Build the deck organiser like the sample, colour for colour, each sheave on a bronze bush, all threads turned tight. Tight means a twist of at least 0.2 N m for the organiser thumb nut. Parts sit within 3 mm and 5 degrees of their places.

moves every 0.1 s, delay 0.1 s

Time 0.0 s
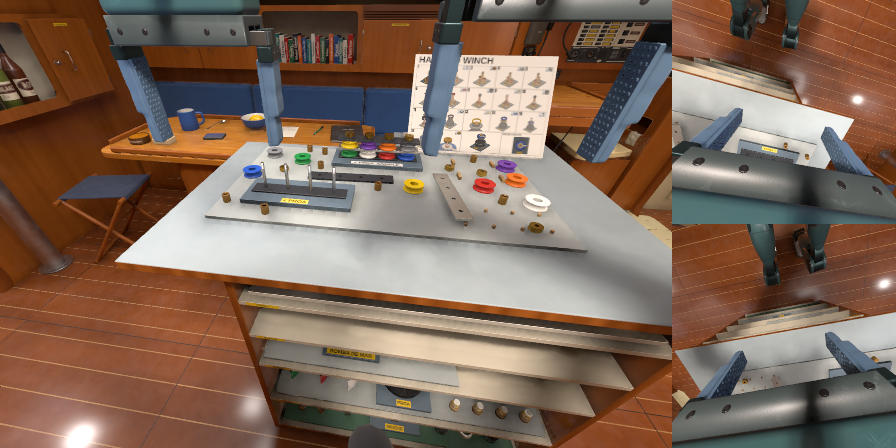C537 R536522303500600499400500510110e598481261 L473525321500600501400499509110e411485279 E506537

hold
B501500504
B505501513
B510503525
B515504538
B519506550
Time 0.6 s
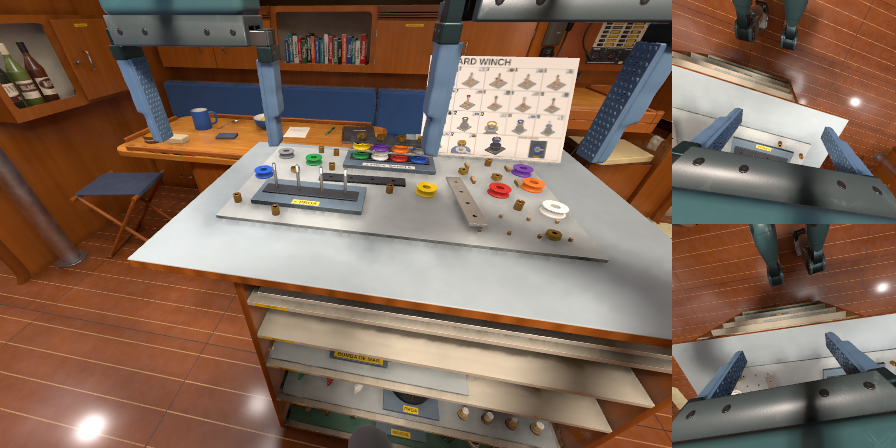C537 R536522303500600500400500510110e597481261 L473525321499600501400499509110e411485279 E506537

B522507559
B525508566
B528508572
B529509575
B529509576
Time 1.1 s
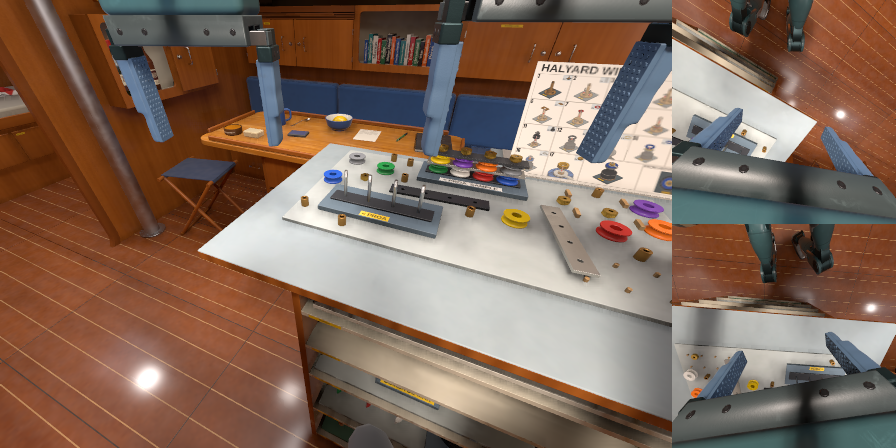C537 R536522303500600499400500510110e599481257 L473525321500600501400500509110e413485280 E506537

B528509575
B527509572
B525508566
B522507558
B518506549
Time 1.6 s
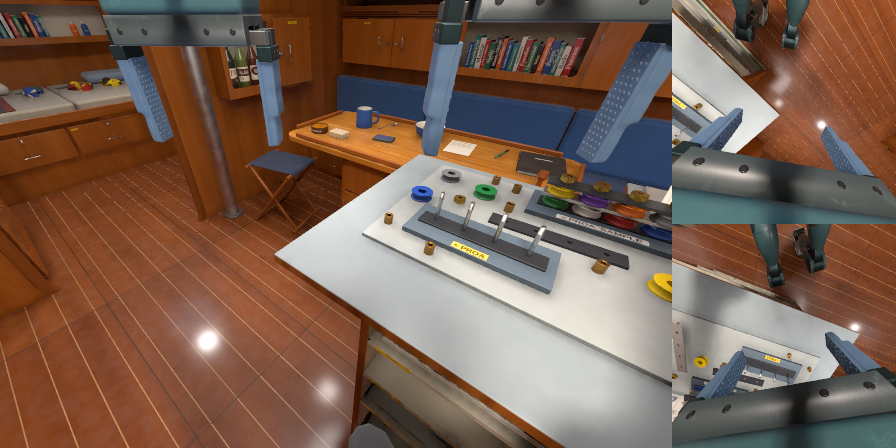C537 R536522303500600499400500510110e598481261 L473525321500600501400500509110e411485278 E506537

B514504538
B510502527
B505501513
hold
hold
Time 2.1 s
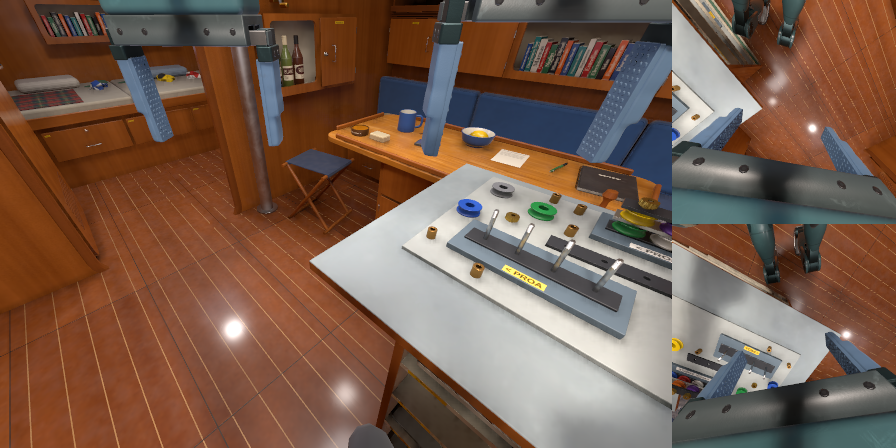C537 R536522303500600499400500510110e597481261 L473525321500600501400500509110e411485278 E506537

hold
hold
hold
E497500
E480498
E450496
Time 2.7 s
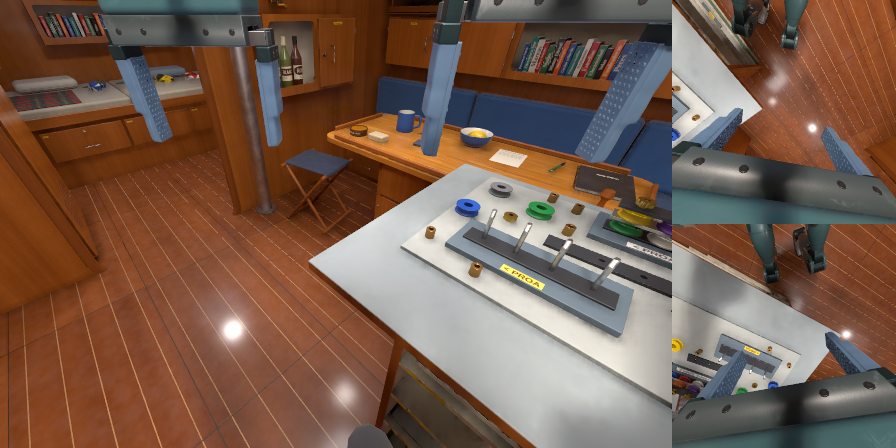C537 R535522303500600499400500508110e597481263 L471525320500600501400499507110e410485277 E505537

E415494
E387492
E374491
E379491
E401492
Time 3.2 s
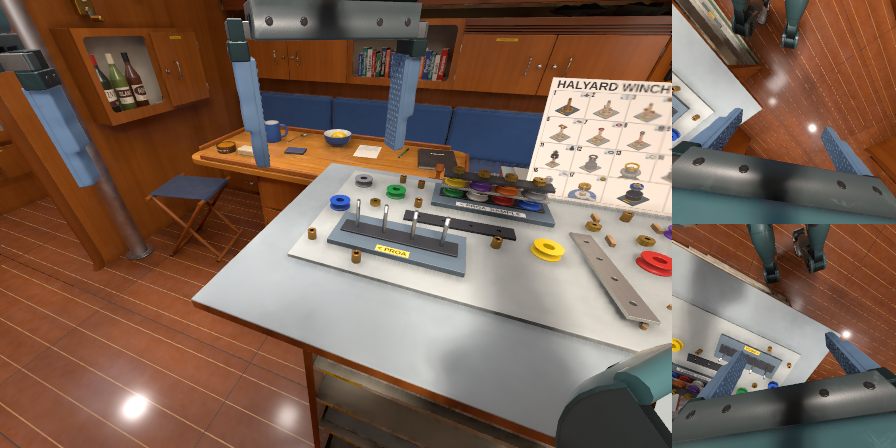C534 R491522308500600500411500454110e564482307 L428526289499600501411499454110e399486220 E473534

E435495
hold
hold
hold
hold
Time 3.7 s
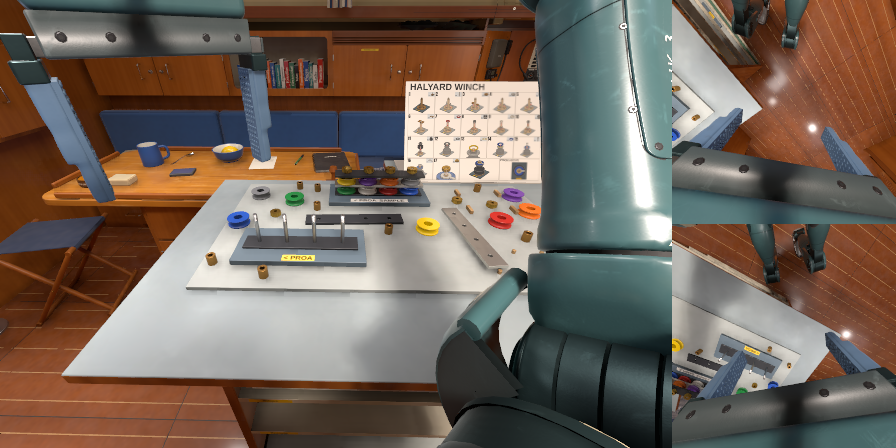C533 R473523303501600500424500435110e545482318 L416526270499600500424499435110e403486197 E460533

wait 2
R504507514500503500460 L504506510501495498460
R509514528500507500460 L508513522502489496460
R513519538500509500460 L510518530502486494460
R514520540500510500460e518514512 L511519533503484493460
R517522541500512500460e520515511 L512520534503483493460
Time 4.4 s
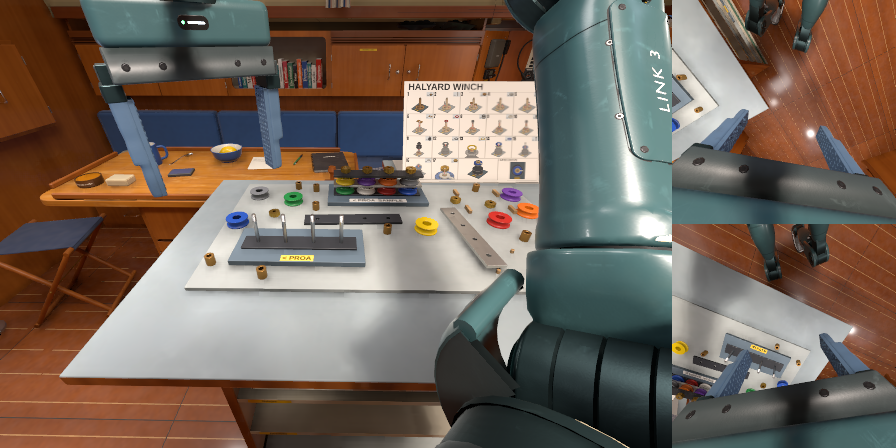C533 R476528313501600500419500442090e549486323 L419531278504600503434505425090e403487202 E460533

R520522542500513500460e521517511 L512520534503483493460
R523523543500513500465e523518511 L512520534502483492465
R524523542501514500500e523518509 L512520534502483492500
R528523540501515500500e524520508 L512521534501483492500
R531522538500515500500e525521506 L512520534501483492500
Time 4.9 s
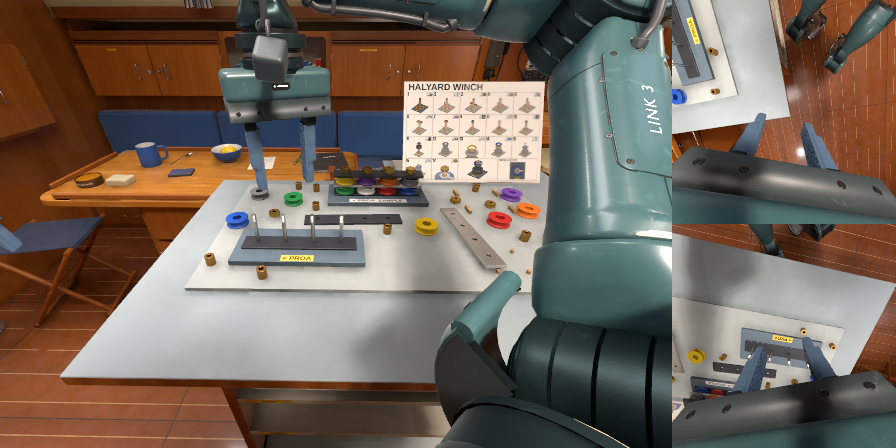C533 R487540336500600500407500463045e561496329 L425542297516598511462516409045e404489216 E460533

R533522536500515500500e526526507 L512520535501483491500
R535521534501515500500e526529506 L512519534501484491500
R539521531501516499500 L511520534500484491500
R541519528500517499500 L512520534499484490500
R543518525500517500500e529532498 L512520535499484490500e508515527
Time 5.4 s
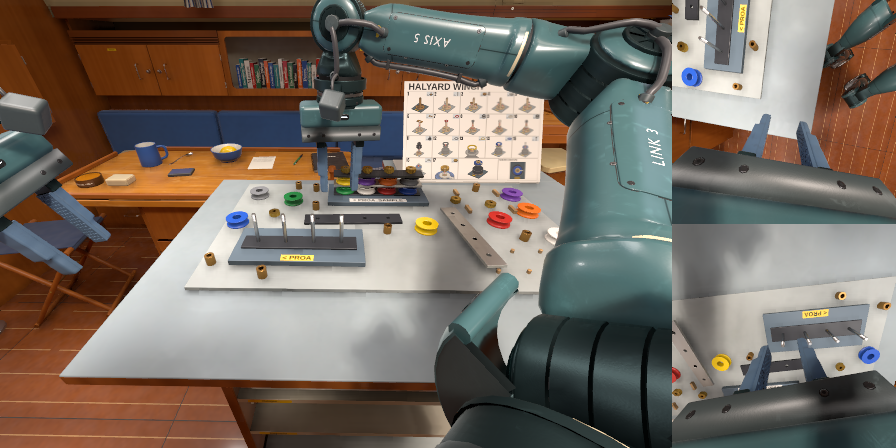C533 R505552355500600500400500491037e576510332 L431553315527594518495520402037e406495230 E460533

R545518523500517500500 L512520535499484490500
R548517519500517500500 L512519534498484490500
R549516516501517499500 L511520533498485490500
R550515514501517499500 L511520534498485490500
R551514512500516500500 L512520534497485489500
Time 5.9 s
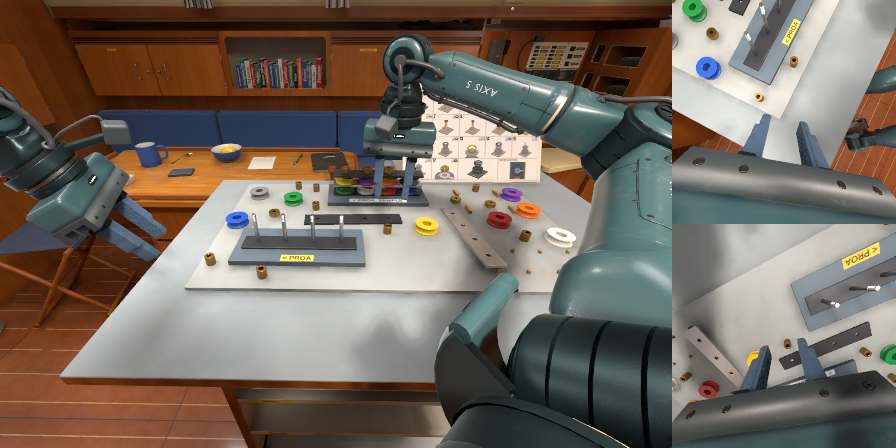C533 R530561367500600500403500523037e591527328 L437564334539589525527515405037e410506245 E460533

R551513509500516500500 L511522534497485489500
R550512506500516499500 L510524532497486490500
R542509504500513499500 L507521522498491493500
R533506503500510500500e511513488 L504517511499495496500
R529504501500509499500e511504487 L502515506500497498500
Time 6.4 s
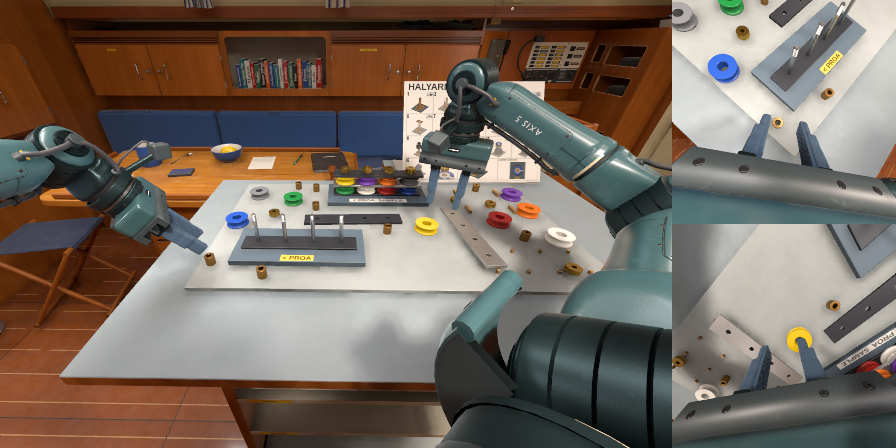C533 R558569372500600499414500552037e602546319 L443576351548582531552502414037e418523259 E460533

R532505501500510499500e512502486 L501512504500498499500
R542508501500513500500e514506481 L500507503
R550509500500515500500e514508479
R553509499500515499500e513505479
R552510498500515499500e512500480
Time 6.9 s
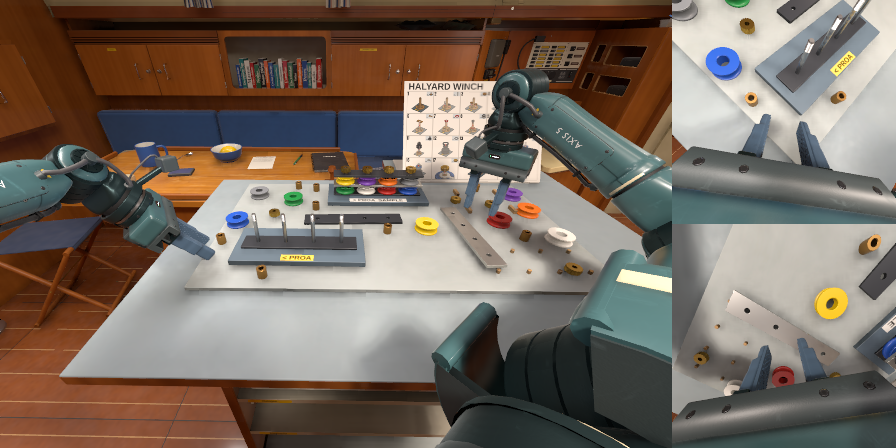C533 R580572372500600499429500570037e609548309 L444580352549581532554501416037e418526260 E460533

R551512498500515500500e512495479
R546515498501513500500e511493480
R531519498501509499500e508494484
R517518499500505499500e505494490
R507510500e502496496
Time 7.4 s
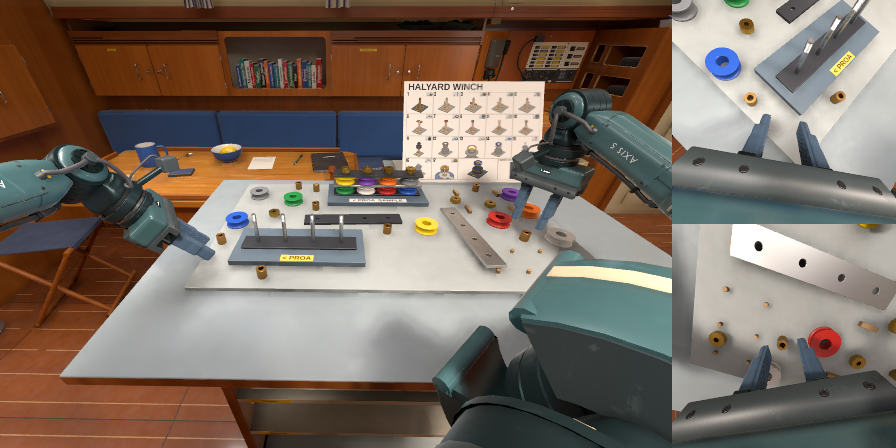C533 R602581372501600500446501584037e614546300 L444580352549581532554501416037e418526260 E460533

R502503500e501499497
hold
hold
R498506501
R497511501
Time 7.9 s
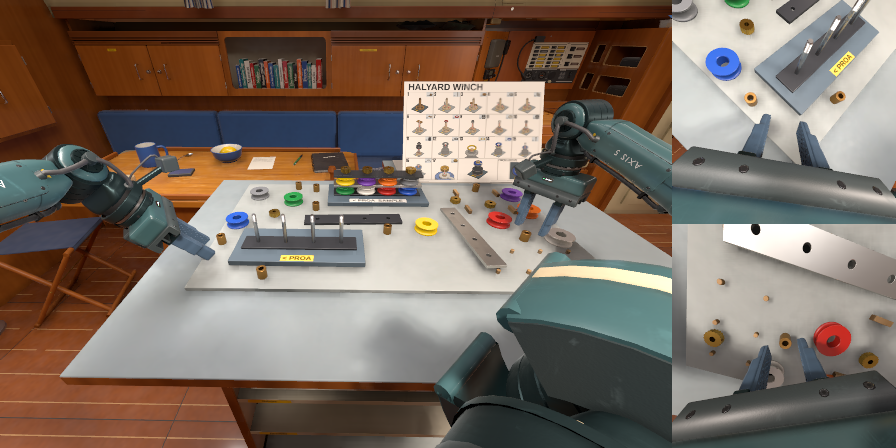C533 R603582372501600500447501585037e615545300 L444580352549581532554501416037e418526260 E460533

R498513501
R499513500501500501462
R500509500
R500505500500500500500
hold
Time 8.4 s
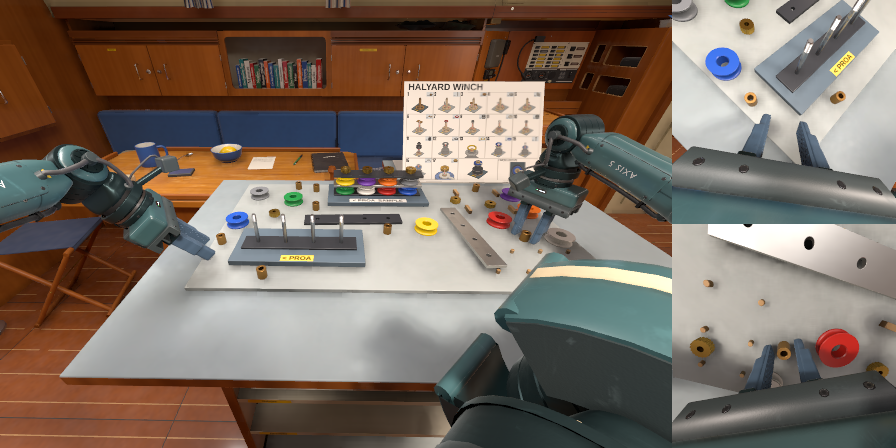C533 R603588372500600500447500585024e615546299 L444580352549581532554501416037e418526260 E460533

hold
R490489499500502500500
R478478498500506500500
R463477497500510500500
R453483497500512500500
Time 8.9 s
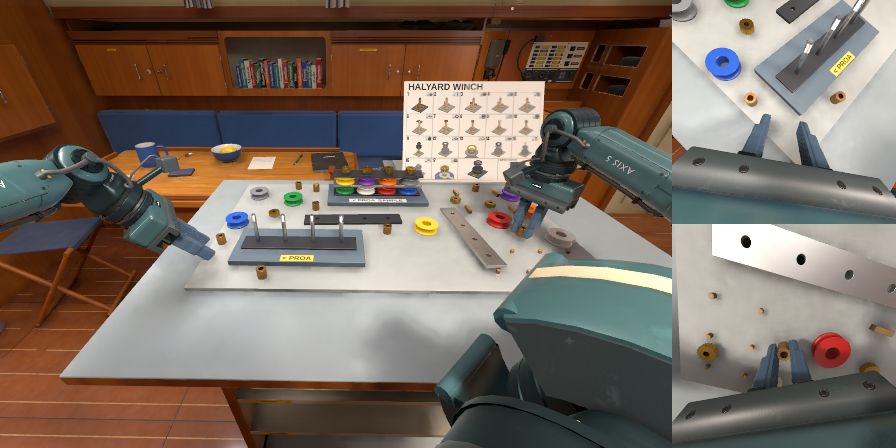C533 R598584371500600500450500587016e615545300 L444580352549581532554501416037e418526260 E460533

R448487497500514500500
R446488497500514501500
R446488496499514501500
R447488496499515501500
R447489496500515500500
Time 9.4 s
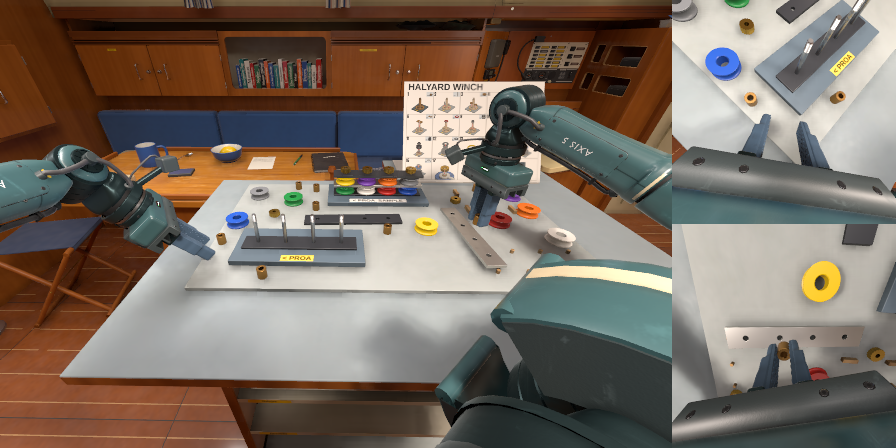C533 R568575369500600500476500597016e608542312 L444580352549581532554501416037e418526260 E460533

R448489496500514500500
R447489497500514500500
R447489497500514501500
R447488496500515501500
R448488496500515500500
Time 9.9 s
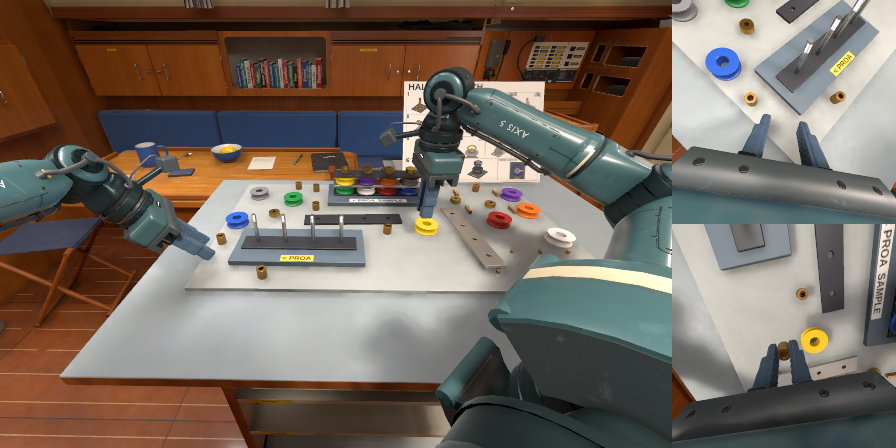C533 R539570367501600500502500600016e595540327 L444580352549581532554501416037e418526260 E460533

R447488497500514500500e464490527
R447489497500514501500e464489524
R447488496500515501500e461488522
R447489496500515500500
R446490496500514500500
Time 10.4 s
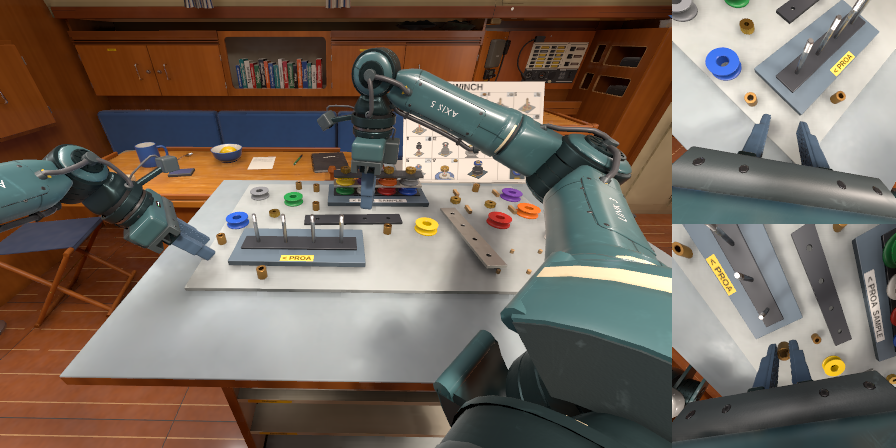C533 R510563364501600499529500596016e573534340 L444580352549581532554501416037e418526260 E460533

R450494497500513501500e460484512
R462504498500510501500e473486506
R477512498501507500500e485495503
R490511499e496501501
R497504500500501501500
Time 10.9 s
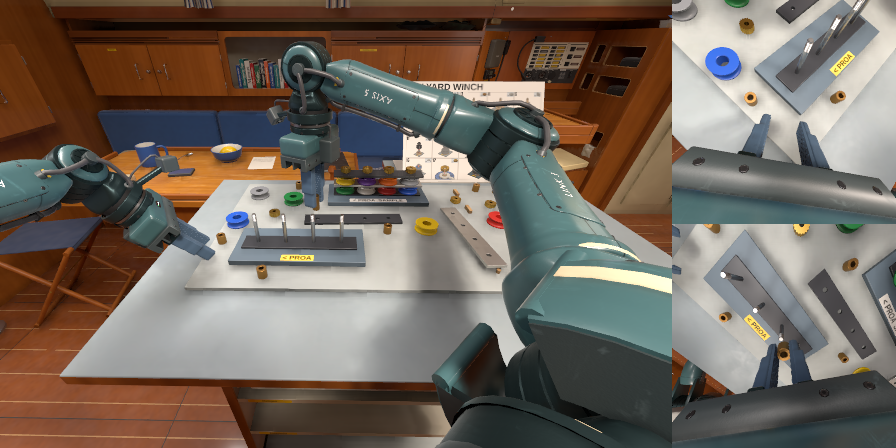C533 R491564363501600500546500589016e560529344 L444580352549581532554501416037e418526260 E460533

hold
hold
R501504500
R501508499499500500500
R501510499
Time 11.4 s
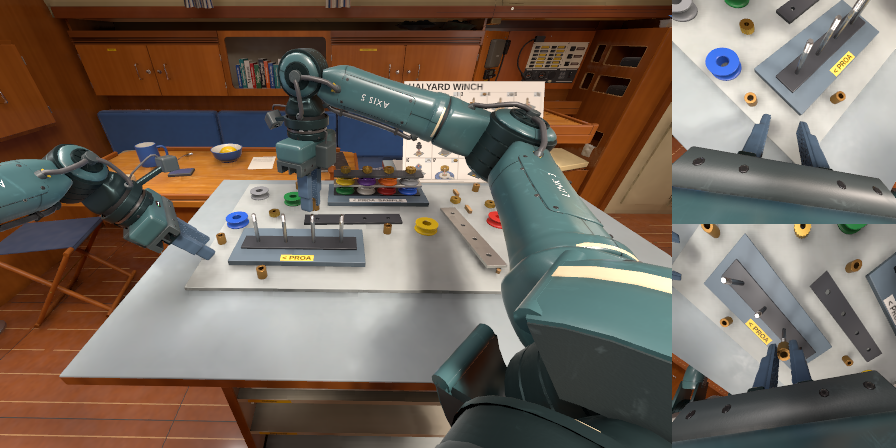C533 R490565363500600500547500588016e560530344 L444580352549581532554501416037e418526260 E460533

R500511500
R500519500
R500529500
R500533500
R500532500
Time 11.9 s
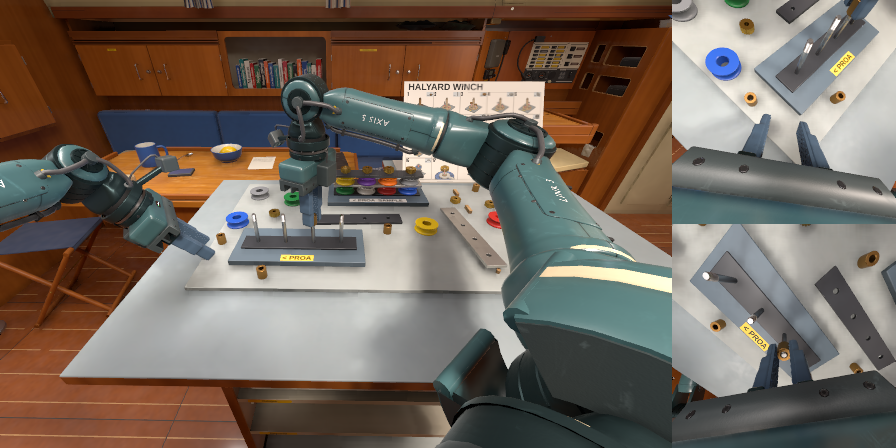C533 R490577362500600499547501588016e562535344 L444580352549581532554501416037e418526260 E460533

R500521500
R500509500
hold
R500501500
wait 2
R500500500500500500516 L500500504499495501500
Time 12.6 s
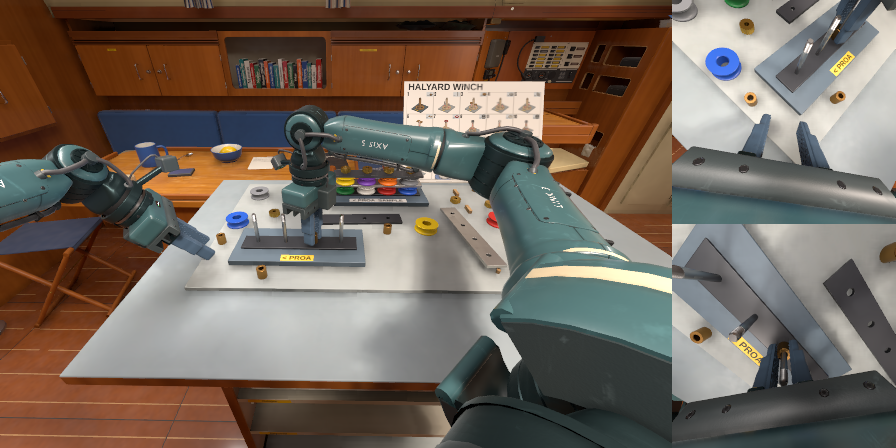C533 R490584362500600499547501588016e563537344 L444580352549581532554501416037e418526260 E460533

R500497500 L500500508498490501500
R501482500 L500499511498486502500
R502467501500500500539 L499499512498484502500
R509457502500498500500 L500498512499483502500e505494501
R519455504500496500500 L500498513500483501500e503497501
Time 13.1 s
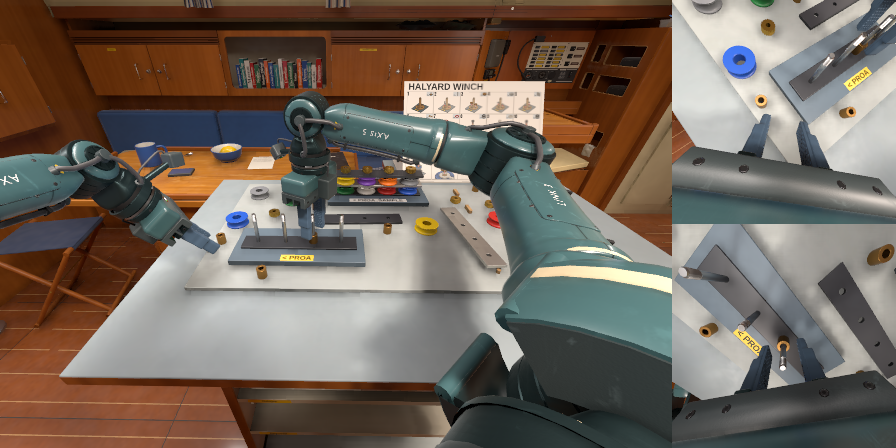C533 R491574363500600499546501589045e563533344 L443580357539584539571500429037e422523261 E460533

R532462507500493500500 L499498513500483501500e504499502
R543472510500491500500 L500498513500483501500e506499502
R549484511500490500500 L500498513501483500500e506498502
R551492512500489499500 L500498513502483500500e507497503
R552500512500489499500 L499499512502483499500e507498503
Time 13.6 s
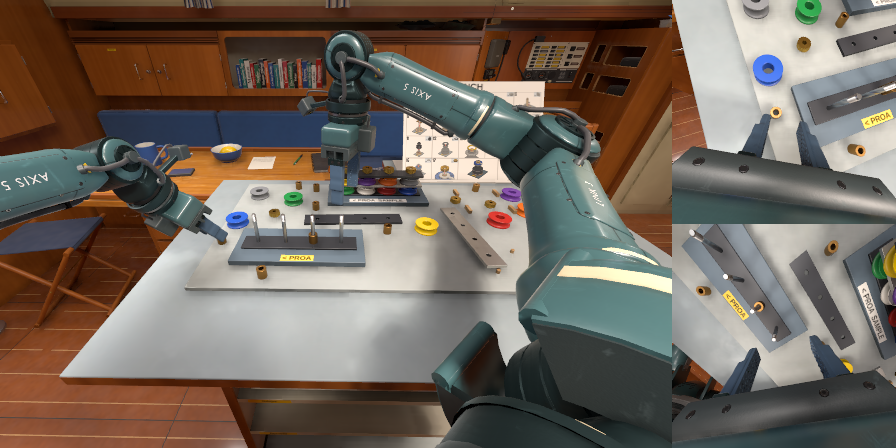C533 R509559367499600499534501594070e574531340 L443579363525583549588501452037e424522262 E460533

R552504512500489500500 L499500512502484499500e508500503
R553507512500489500500 L499502510502487499500e507501503
R552509512500489499500 L500504507502491499500e504502503
R551511512500489499500 L499504504e502502501
R551512512500489500500 Le501501501
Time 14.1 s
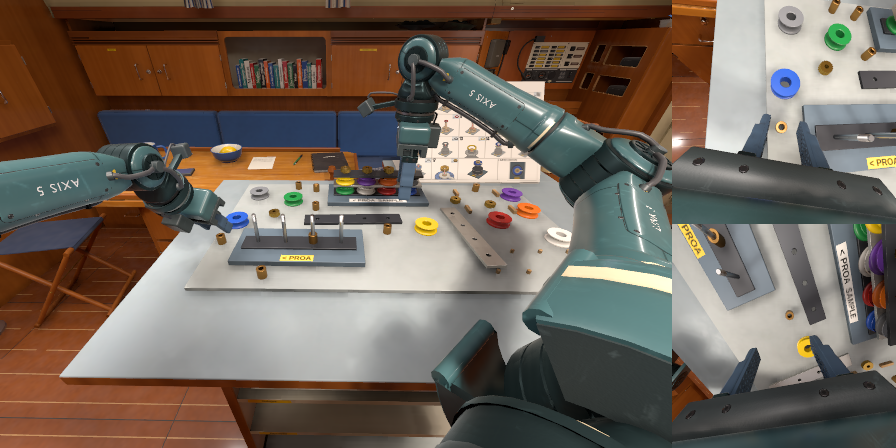C533 R537561374500600499514501599070e590537331 L443579369513581557597501476037e427523264 E460533

R551513512501489500500
R551513511501489499500
R551513511500489499500
R551513512500489500500 L500500500500499500500
R551513512500489500500
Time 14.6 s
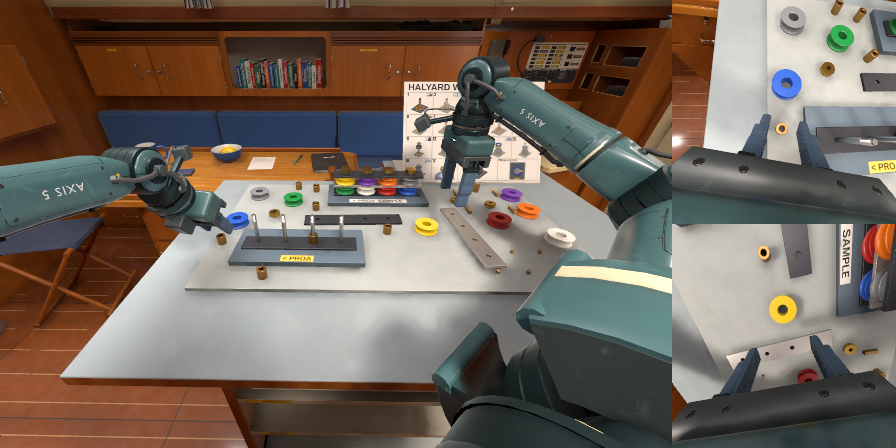C533 R565568380500600499494501600070e601541321 L443580369513581557597501477037e428523264 E460533

R550513512500489499500
R549515512501489499500
R546517511501490500500e504504494
R534521507500492500500e503504495
R519522504e502503496
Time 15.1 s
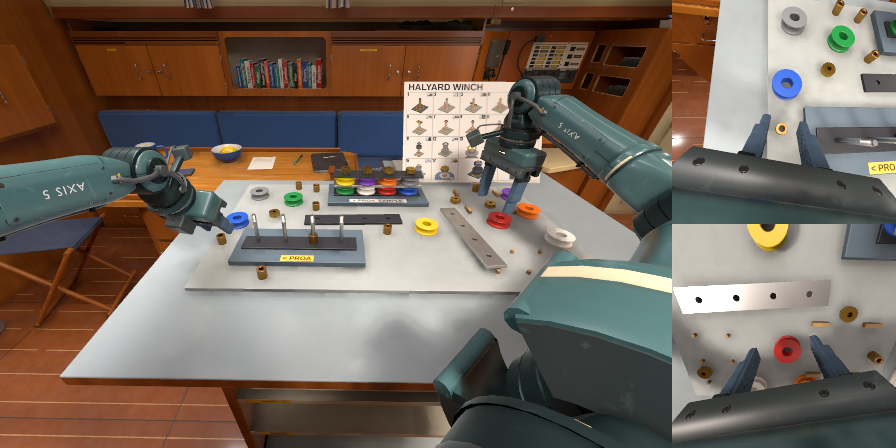C533 R592576387500600500474500597070e605542316 L443580369512581558598501478037e428523264 E460533

R508514502501498499500e501501498
Re501500498
hold
R499500500500500500500
hold
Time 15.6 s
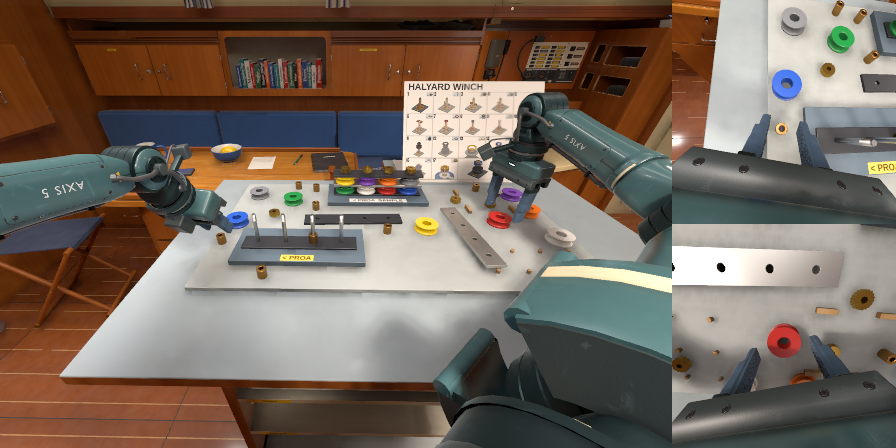C533 R597582388501600500470500595070e606543315 L443579369512581558598501478037e428523264 E460533

hold
L501506500
L501512500e496509500
L501515500
L499514500500500500462
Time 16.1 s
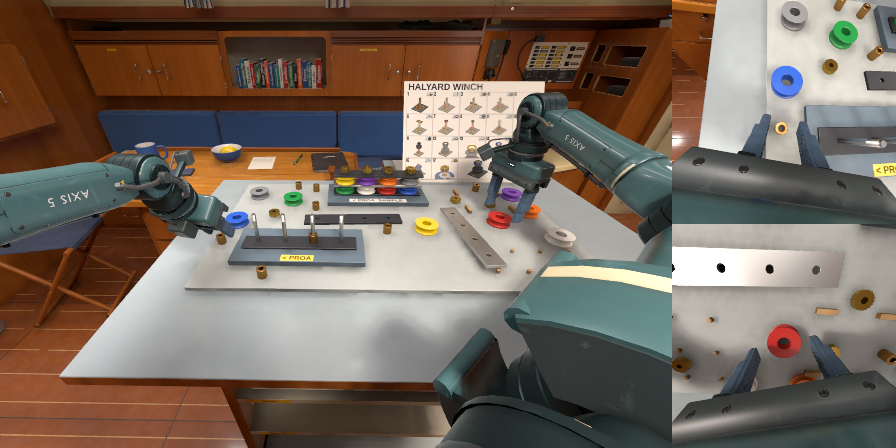C533 R597582388501600500470500595070e606543315 L443583369512581558598501478037e427524264 E460533

L500509500
L500505500
hold
hold
hold
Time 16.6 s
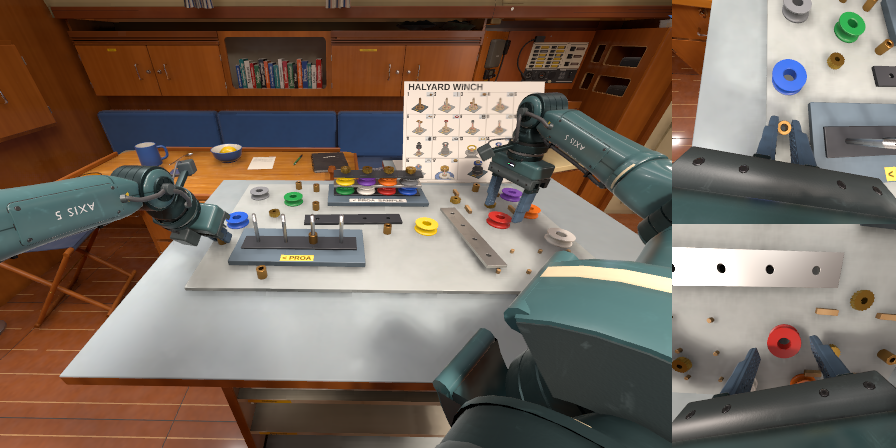C533 R597582388501600500470500595070e606543315 L443586369512581558598501478016e427527264 E460533

hold
L505485498500502500500
L511468497500504500500
L521457495500507500500
L529457493499511500500
L534458492500512500500
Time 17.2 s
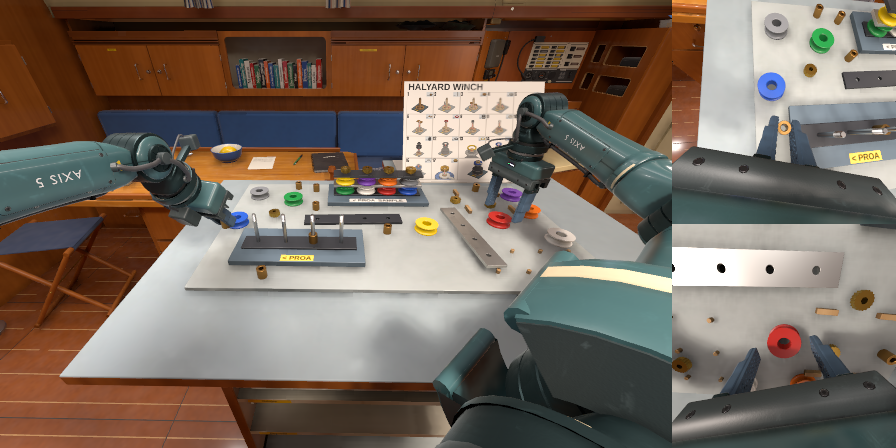C533 R597582388501600500470500595070e606543315 L452571367518581556595501468016e428519263 E460533

L535461492500512500500
L529481493500510500500
L520501495500508500500
L510507498
L503503500
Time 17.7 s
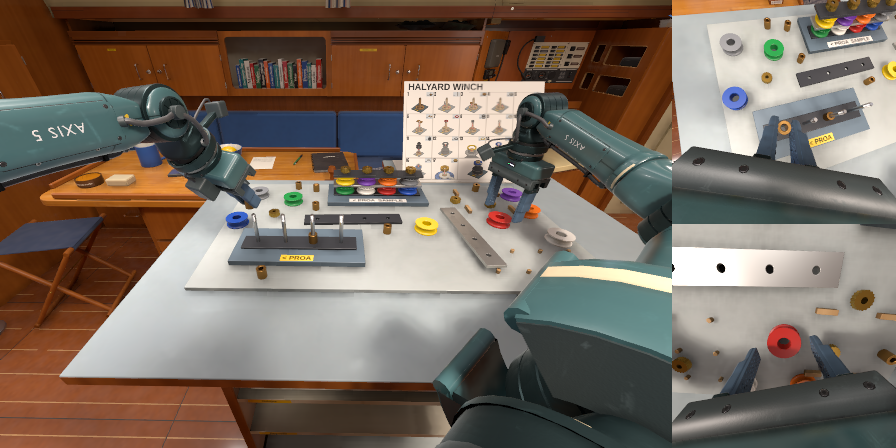C533 R597582388501600500470500595070e606543315 L464562364526581552588501453016e431515262 E460533

hold
hold
R500506500 L499504500500500499500
R500512500 L500507500
R500515500 L500509500
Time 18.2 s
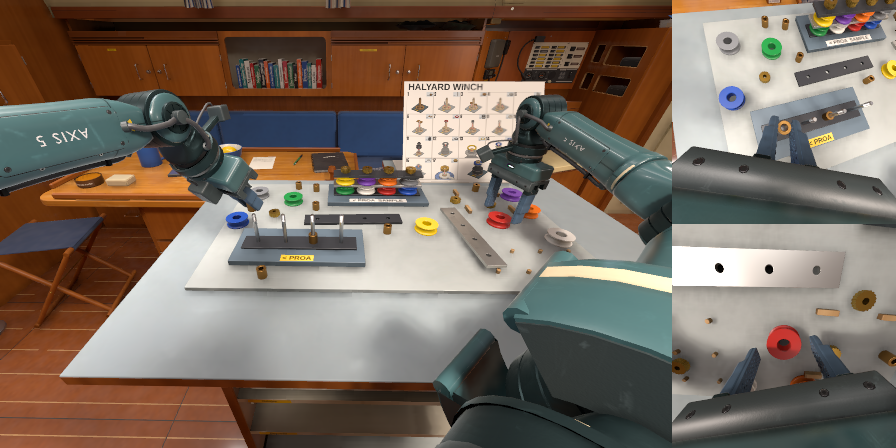C533 R597584388501600500470500595070e606543315 L465564364527581552588500453016e430516263 E460533

R500514500500500500460 L500511499
R500510500500500500460 L500520499
R500505500500500500460 L500529500
R500502500500500500460 L501534500
R500500500500500500460 L500532500
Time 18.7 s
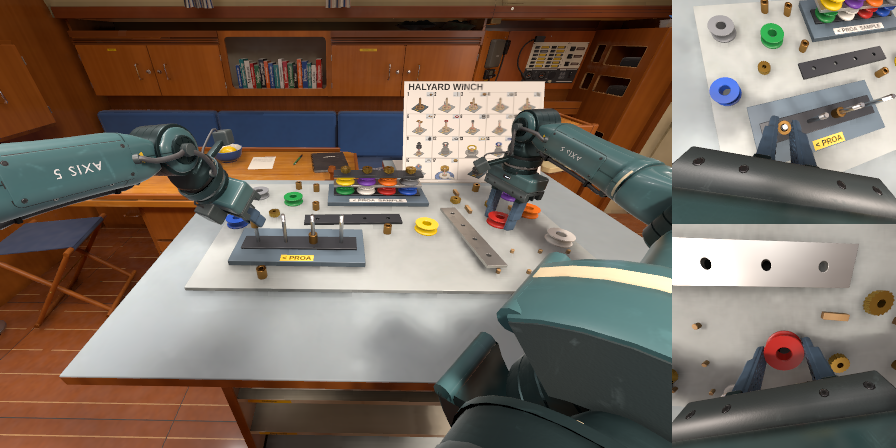C533 R597589388501600500470500595048e607543314 L465576364527581552588500453016e428521264 E460533

R500500500500500500490 L500521500
R500500500500500500490 L500509500
R500500500500500500490
L500501500
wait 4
R491489498500503500500 L500500500500500500515
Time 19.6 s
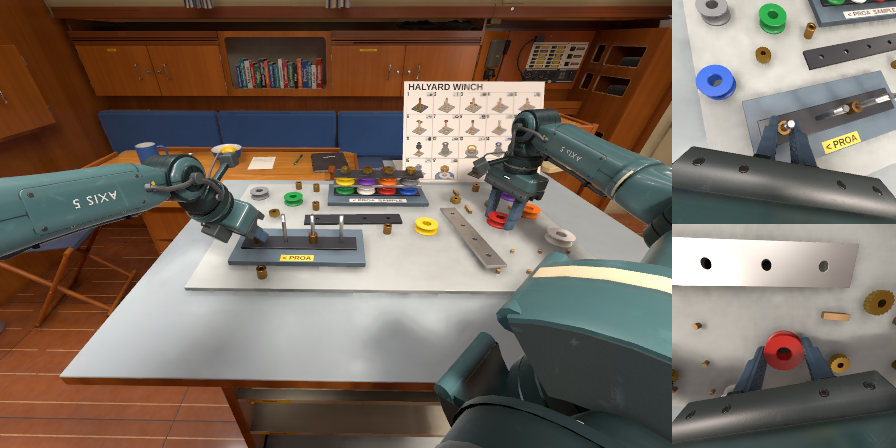C533 R597589388501600500470500595047e607543314 L465582364527581552588500453016e428524264 E460533

R479478496500506500500 L500497499
R465477493500509500500 L500482499
R455482490499512500500 L500465498500499500507
R451487488499514500500 L502455492500498500500
R450488488500515501500 L505452483500497500500
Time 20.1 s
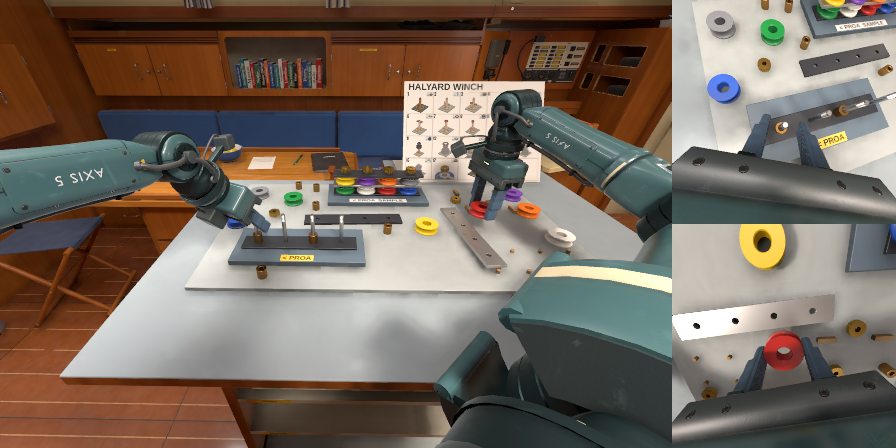C533 R580580384501600500486501599047e606543316 L465572363527581553589501454037e428520263 E460533

R450489488500514501500 L508459471500495500500
R450489488500514500500 L512470460500493500500e496450469
R449489488499515500500 L514484452500492500500e501449465
R450488489500515501500 L514496449499491500500
R449488489500514501500 L514502447499491500500
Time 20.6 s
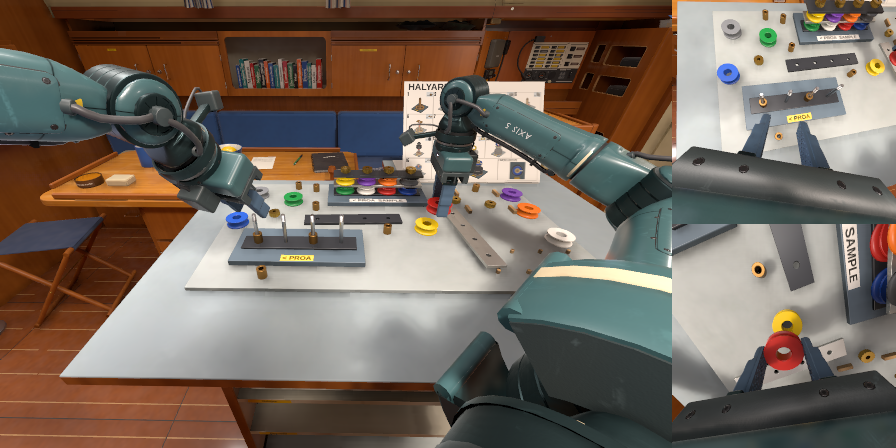C533 R553574378501600499513501599047e600541322 L470556344520581556594501465037e427496249 E460533

R450489488500514500500e479491519 L514505449500492500500
R449489488500515500500e476489519 L511508459500493500500
R450489489500515501500e474488519 L508510472499495500500
R450489489500515501500 L504508486
R449488488499515500500 L501503495
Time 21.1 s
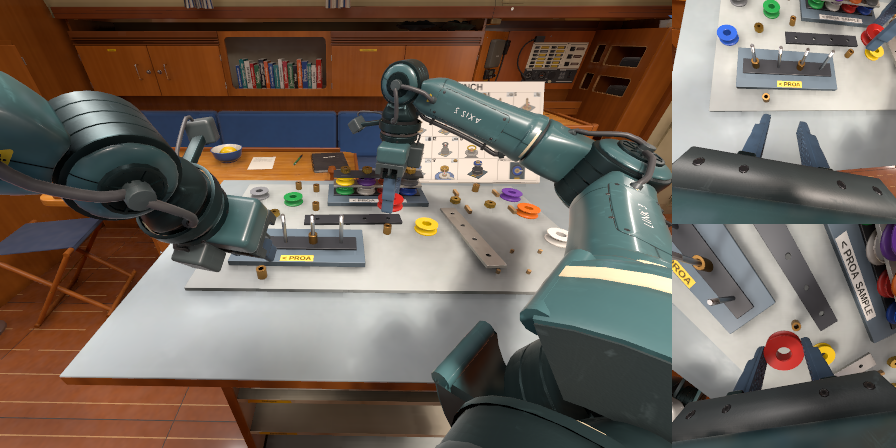C533 R526568371500600500539500592047e588536332 L476559323512581558597501478037e437478233 E460533

R449488488499514500500
R449489489500514500500
R450491489500514501500
R453494489500514501500
R464504492500511500500
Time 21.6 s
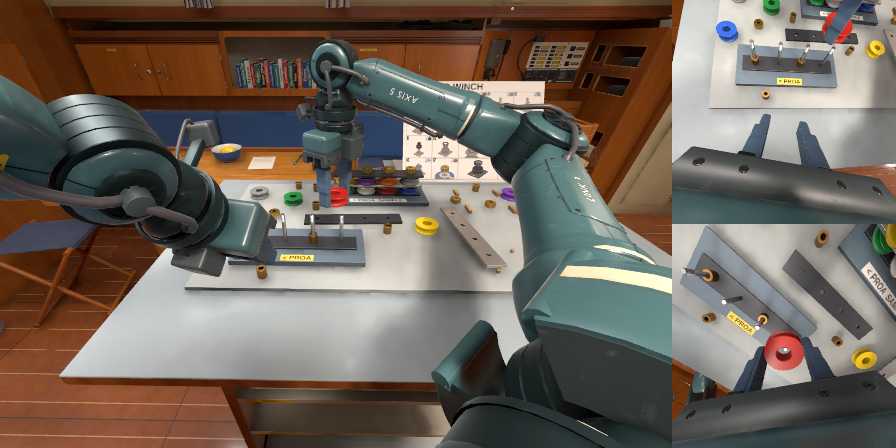C533 R496562364500600499564501577047e565529343 L476560322512581557597501477037e438477233 E460533

R478513495500506500500
R491512498500503501500
hold
R500500500
hold
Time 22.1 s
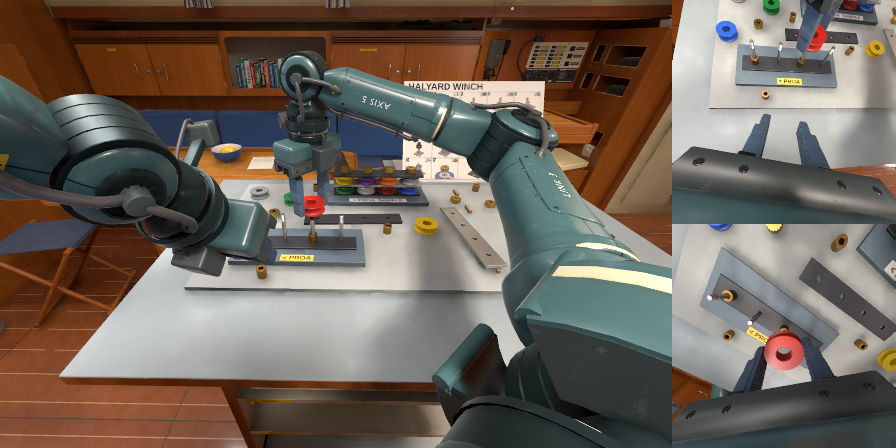C533 R490566362500600499568501573047e561530344 L476560322512581557597501477037e438477233 E460533

R500501500
R500510500
R500521500501500499500
R500529500
R500530500e504507500
R500522500
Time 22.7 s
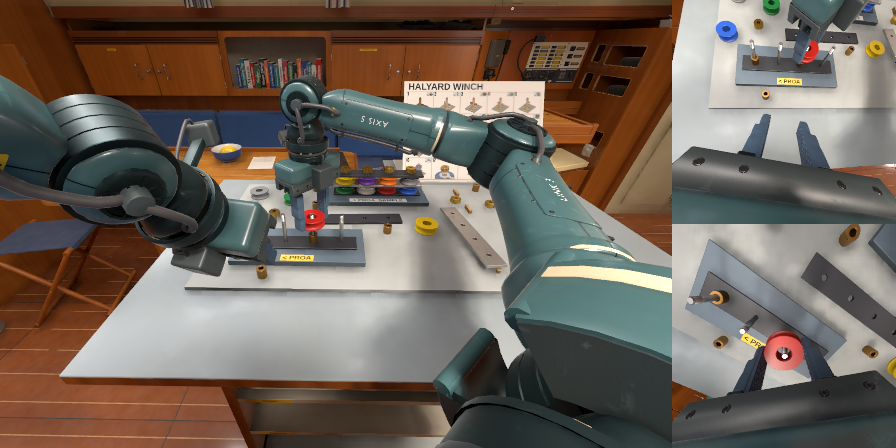C533 R490575362501600500568500573047e561533344 L476560322512581557597501477037e438477233 E460533

R500514500
R500512500
R500513501
R500510501
R500506500
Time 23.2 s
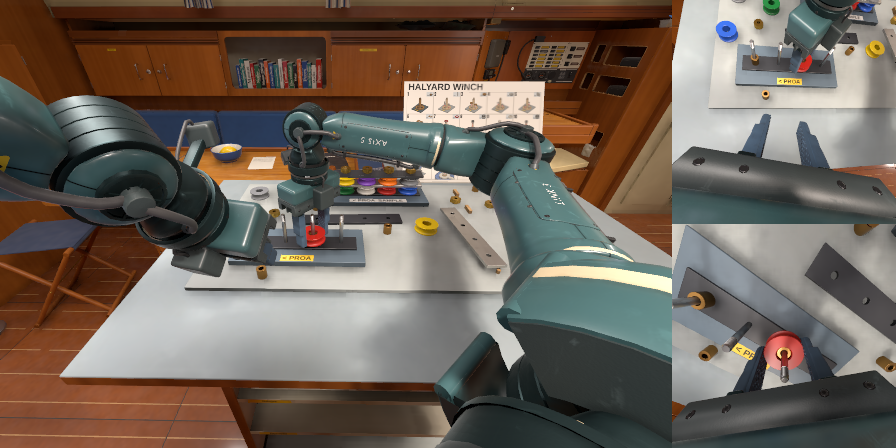C533 R490584362501600500568500573047e563536344 L476560322512581557597501477037e438477233 E460533

hold
hold
R500499500500500500514
R500496500
R500482502500499500500
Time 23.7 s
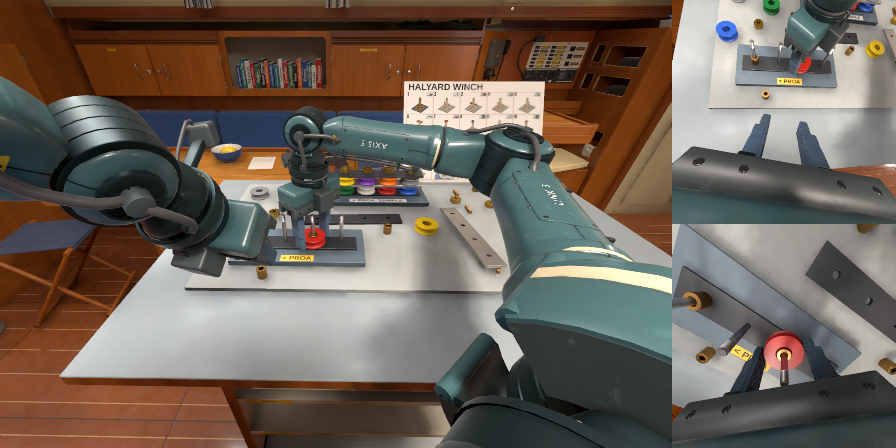C533 R490584362501600500568500573057e563536344 L476560322512581557597501477037e438477233 E460533

R500471508500498500500
R499478527500495500500
R499491546500492500476
R499500555499490500500
R498502555500490500500
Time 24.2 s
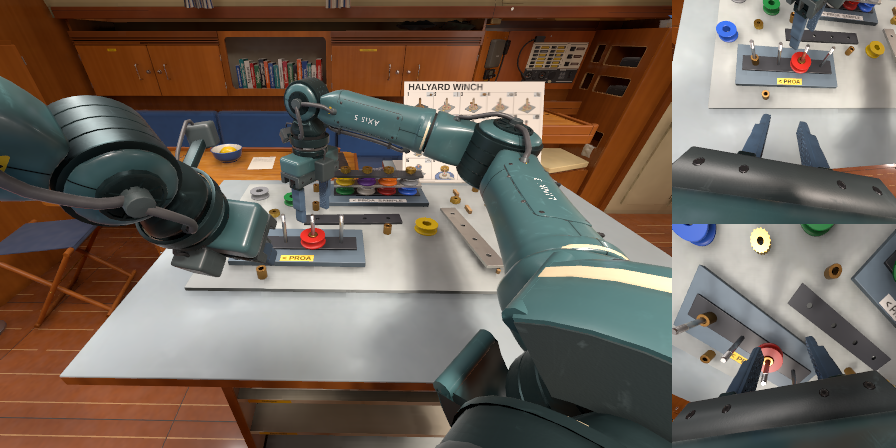C533 R490575376501600499561500579055e558533345 L476560322512581557597501477037e438477233 E460533

R498504554501490500500
R498507552501490500500
R499514540501492500500
R500519525501495500500
R500514512
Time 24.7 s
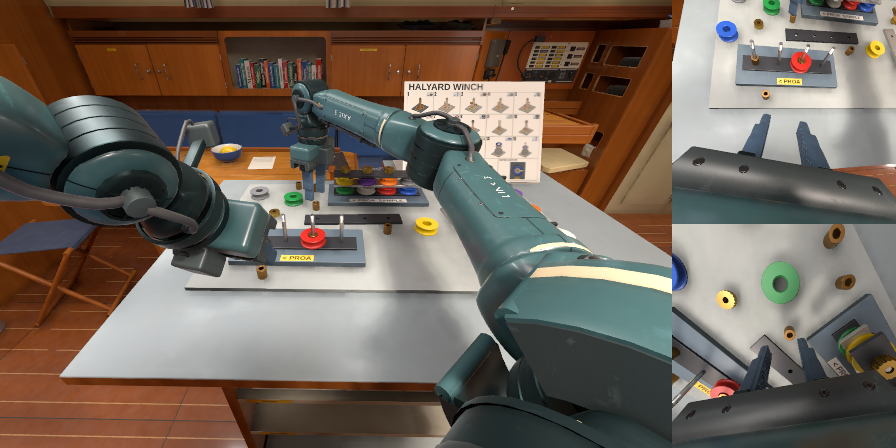C533 R489581402500600499547501588037e538534346 L476560322512581557597501477037e438477233 E460533

R500506505
hold
hold
R500506500
R499512499
